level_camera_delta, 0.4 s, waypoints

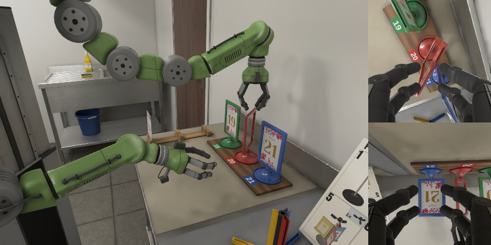R 67 421 627, 87 41 28, -31 0 95, 33, tips 18 -24 146, 18 25 147, -18 24 147, -18 -24 146. L 255 295 836, 0 100 0, 99 0 -13, 27, tips 18 21 146, 18 -21 146, -18 -21 147, -18 21 146. Base. Camera 541, -1 40 92, 100 2 0

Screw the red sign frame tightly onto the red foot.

R501500500500500500499t500500499i500500500m500500500r500501500 L501500500500394500502t500501501i500499500m500499500r500501500 B500500500
